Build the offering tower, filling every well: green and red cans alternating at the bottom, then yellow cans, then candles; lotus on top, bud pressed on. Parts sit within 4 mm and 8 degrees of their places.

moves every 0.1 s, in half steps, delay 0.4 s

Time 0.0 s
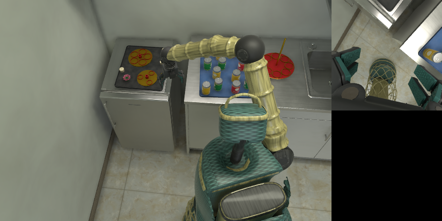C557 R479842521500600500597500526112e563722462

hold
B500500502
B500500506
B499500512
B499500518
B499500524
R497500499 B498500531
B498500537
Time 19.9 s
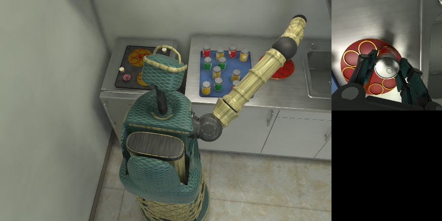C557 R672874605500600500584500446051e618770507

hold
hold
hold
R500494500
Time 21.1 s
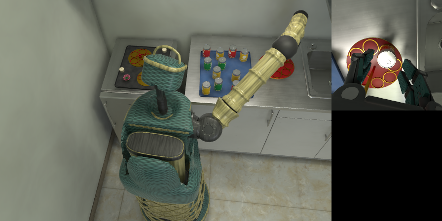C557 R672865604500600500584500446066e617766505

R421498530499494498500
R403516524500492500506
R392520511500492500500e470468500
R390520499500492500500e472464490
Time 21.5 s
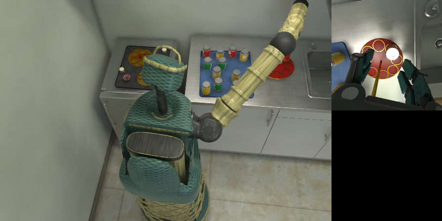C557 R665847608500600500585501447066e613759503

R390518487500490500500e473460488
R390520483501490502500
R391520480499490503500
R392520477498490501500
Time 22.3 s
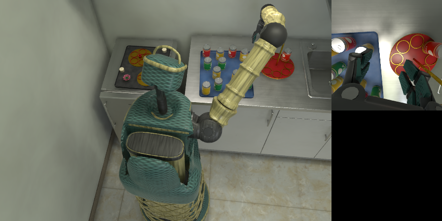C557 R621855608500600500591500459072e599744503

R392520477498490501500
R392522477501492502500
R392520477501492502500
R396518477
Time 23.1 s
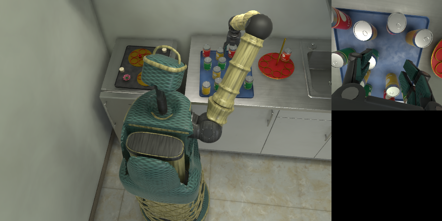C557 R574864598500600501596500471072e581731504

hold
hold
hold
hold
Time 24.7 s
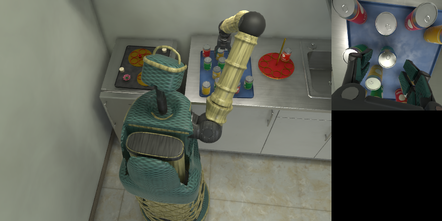C557 R562869595500600500596500472072e574730507

R499510498502500499460
R499506498500500500460
R500502500500500500460
R498502501500500500490
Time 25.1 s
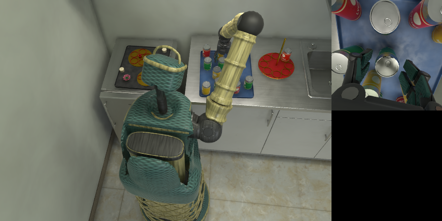C557 R563879595500600500596500472072e573734512

R498502501500500500490
R498502501500500500490
hold
hold
hold
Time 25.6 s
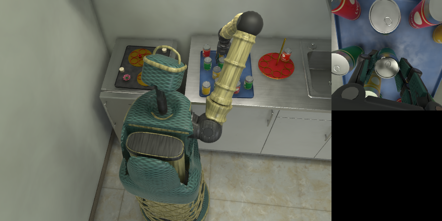C557 R563880595500600500596500472050e573734513

R500478500
R505452497
R521430488e524474448
R543424479e538474436
R569434469e546478431
R586448462498498501500
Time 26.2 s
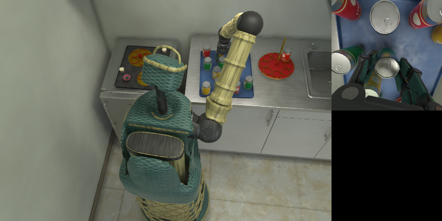C557 R563877595500600500596500472050e573734512

R593462458498496501500
R597468456500494500500
R597470456499494498500
R598470455499496498500e551504435
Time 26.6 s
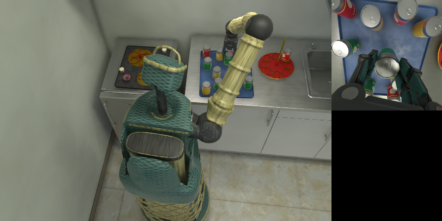C557 R574862590500600501596500472050e580728499

R598470458499496498500e553508434
R599470457500494500500
R599470457
R597470456499496498500
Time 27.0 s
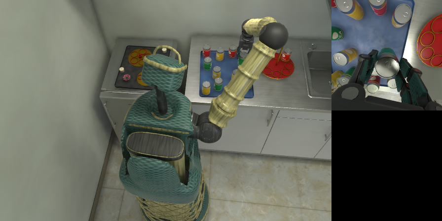C557 R595856580500600500597500476050e592727484

R597470456499494498500e537514443
R598468458499494498500e540518444
R601470463499496498500e537520455
R603468475499496498500e534522466
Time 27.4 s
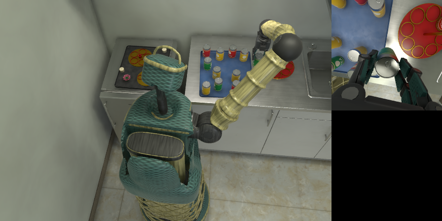C557 R617849571499600501598501479050e603729470

R602464494499496498500
R601462513499496498500
R593464540499494498500
R583466564
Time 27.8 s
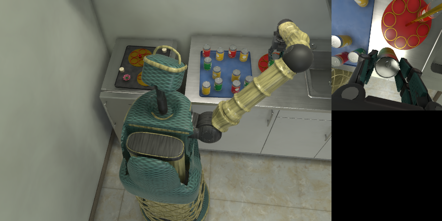C557 R638843562499600500599501483050e611733457

R570472582501496497500e514540579
R560482588e511544586
R550502578501498497500
R540526565
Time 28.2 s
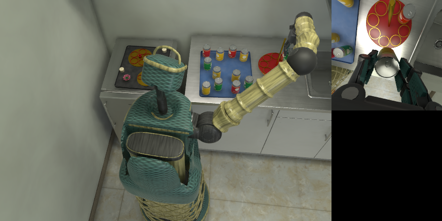C557 R657836565499600500599501486050e617739459

R525556546
R512580525
R503598510
R499604503e523538513
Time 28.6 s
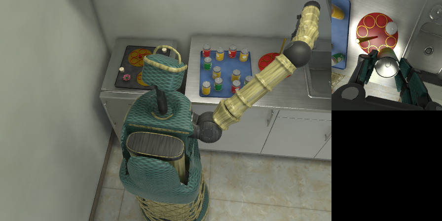C557 R672834584499600499599501488050e620748477

R496598500
R497588499
R496572500
R496554500
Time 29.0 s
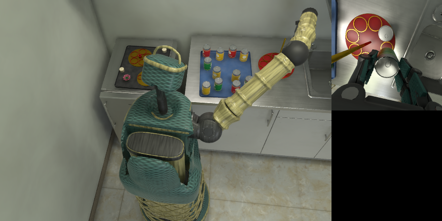C557 R675852588500600499599500488050e622757486

R496526500
R497506499
hold
R497496499
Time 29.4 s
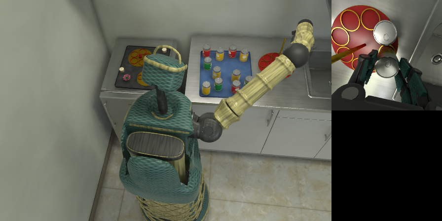C557 R675871589500600500599500488050e626764490

hold
hold
R498504501
R498510501
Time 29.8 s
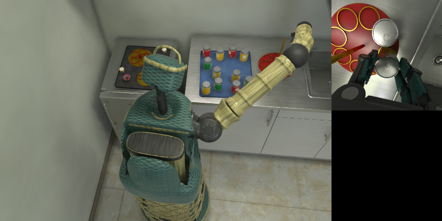C557 R675873589500600500599500488050e626765490

R498512501
R498510501
R497504499
R497500499500498500515
hold
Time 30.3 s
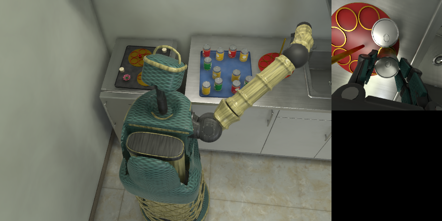C557 R675874589500600500599500488050e626766491

R497500499500500500500
R499498498
R499492498
R497470499
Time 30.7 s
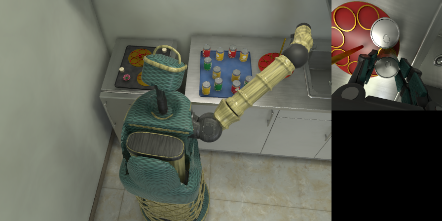C557 R675876589500600500599500489051e627767491

R498444501
R498414501500498500500e493472479
R497396499500496500500
R497388499500494500500
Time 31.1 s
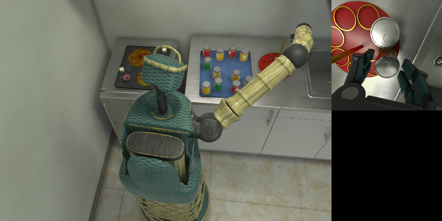C557 R675876589500600500599500489066e627767491

R497388499500492500500
R498388501500492500500
R498388501498492501500e485476490
R496392502498490501500
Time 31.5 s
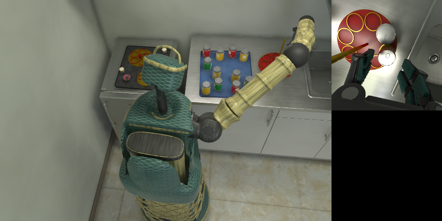C557 R675859589500600500600500490066e625761487

R495400507500490500500
R486418524499492498500
R476442543499492498500
R463476566498492501500
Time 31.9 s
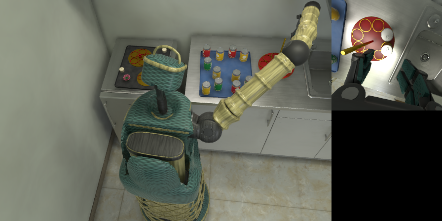C557 R675835589500600501600500496066e621753483

R452500579498492501506
R436518579500490500500
R419524568502490499500
R406524549502490499500e474492523
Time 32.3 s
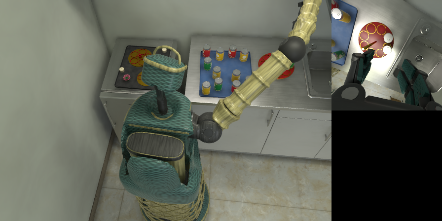C557 R673817593500600501600500503066e616750487

R398524535502490499500e476484511
R395524526500490500500e474476503
R393524518500490500500e475474500
R391522514501490502500
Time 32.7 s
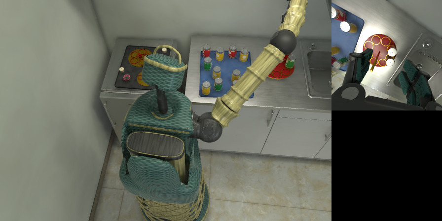C557 R662819608499600500600501509072e610752500

R391522510501490502500
R391522510500490500500
R392524511500490500500
R393524513501490502500
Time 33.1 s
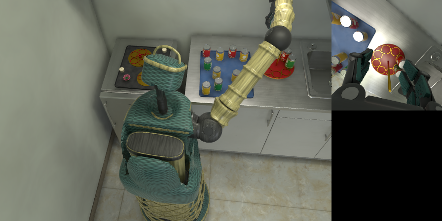C557 R637826616501600500598499518072e604747502

R394526510501490502500e473488513
R398536510501490502500e474494519
R405548509501490502500e472498524
R422564508498492501500e480508529
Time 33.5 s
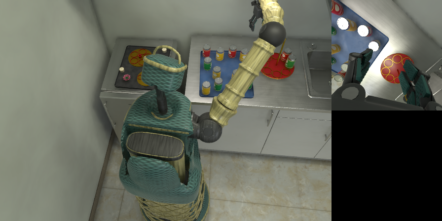C557 R614831619501600500597499525072e597742503

R439578506498492501500
R465594503501494502500
R488602502501496502500
R499588498
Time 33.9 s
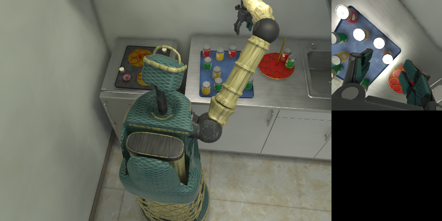C557 R592839621500600501595499532072e590740507

R500568500
R500536500
hold
R499498498
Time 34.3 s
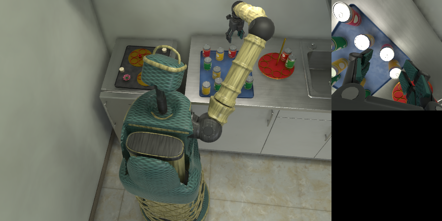C557 R584858622500600500593500537072e588745515

hold
R497502499
R500518500
R500534500e506518511
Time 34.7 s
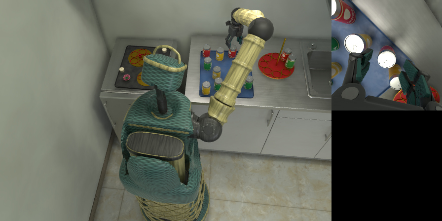C557 R584868622500600500593500537072e589749518

R500546500e508522514
R500546500e504520516
R499534498e502514512
R499518498502500499460e501508506
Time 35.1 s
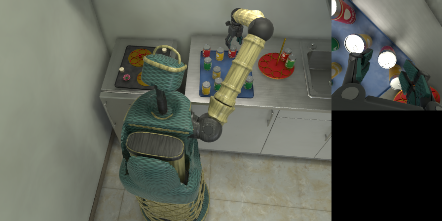C557 R584869622500600500593500537072e589749519

R500508500502500499460
R500506500500500500460
R500504500500500500460
R500502500500500500490
